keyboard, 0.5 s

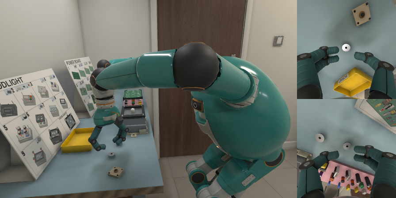R -243 318 931, -1 100 -1, -54 0 84, 32, tips 0 -25 129, 12 24 130, -12 24 131. L -143 321 525, 0 100 0, -75 1 -66, 33, tips 0 26 130, 12 -24 131, -12 -24 130. Base. Camera 365, -1 28 96, 100 3 0

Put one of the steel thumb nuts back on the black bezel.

R> f42 w1 x1 L> f41 x1
